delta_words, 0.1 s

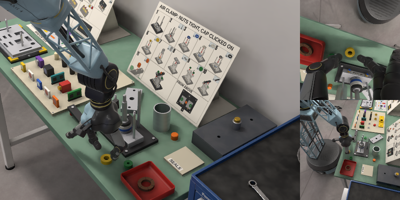R -99 930 1002, 4 100 6, -79 0 61, 43, tips 0 -35 176, 30 122 160, 0 32 178, -30 125 157. Base. Camera 981, 2 60 80, 100 -4 0

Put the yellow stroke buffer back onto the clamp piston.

R right 1 down 10 away 1 open 1t500500500i500504496m500500500r500500499 B500500500
